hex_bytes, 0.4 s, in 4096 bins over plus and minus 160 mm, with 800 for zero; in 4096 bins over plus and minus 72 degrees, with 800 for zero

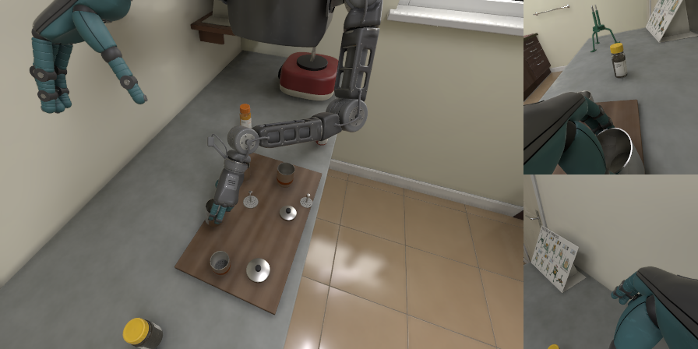R -222 179 285, 10 89 -45, -99 7 -7, 96, tips 15 -12 123, 21 106 124, 4 106 125, -13 107 122. L -131 605 390, -36 93 0, 0 0 100, 52, tips 15 -13 124, 24 -80 125, 6 -80 125, -10 -43 56. Base. Camera 681, 1 76 65, 100 -1 0

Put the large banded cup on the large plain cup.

80080080080080080000080080080080080080080080080080080080080080883D80B7F18059D4800800800800800800800800800800800800800800800
